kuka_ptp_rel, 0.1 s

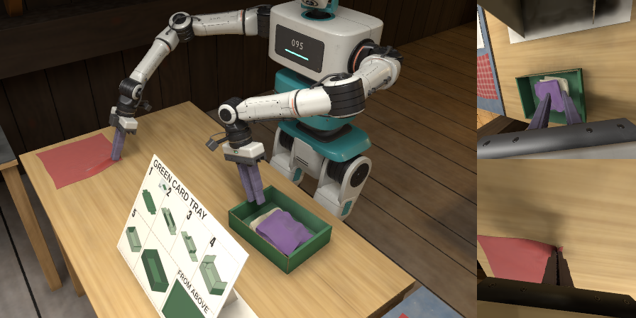R joints 85 45 -115 66 -94 43 -149, 636 -384 17, 38 -2 -92, 6 100 0, 3. L joints 101 22 -115 94 -88 89 72, 457 187 117, -2 38 -93, 5 -92 -38, 28. Torso joints 394. Base. Camera 1053 871 920, -50 -64 -59, -79 62 0

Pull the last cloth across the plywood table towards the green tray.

R: PTP_REL {A1 0.80, A2 0.36, A3 -0.39, A4 2.01, A5 -1.30, A6 0.40, A7 2.10}
R: GRIP(3.1)
L: PTP_REL {A1 0.04, A2 0.09, A3 0.00, A4 0.14, A5 -0.02, A6 -0.02, A7 0.06}
